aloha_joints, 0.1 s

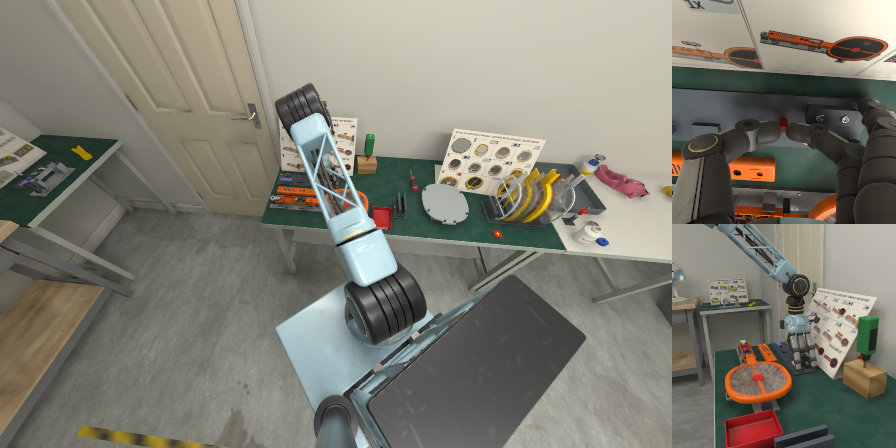R joints 8 64 -21 74 28 47 92, 826 -274 28, 1 2 -100, -63 -77 -2, 4, tips 0 -16 158, 30 97 175, 0 12 160, -30 98 175. Torso joints 572. Camera 0 163 912, 47 -32 -82, -55 -83 0
[0.139, 1.119, -0.369, 1.294, 0.497, 0.813, 1.598, 0.03, 0.000, -0.016, 0.158, 0.030, 0.097, 0.175, 0.000, 0.012, 0.160, -0.030, 0.098, 0.175, 0.572]

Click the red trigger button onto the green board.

[0.130, 1.059, -0.367, 1.353, 0.495, 0.779, 1.571, 0.00, 0.000, -0.009, 0.155, 0.030, 0.095, 0.176, 0.000, 0.002, 0.155, -0.030, 0.095, 0.176, 0.572]
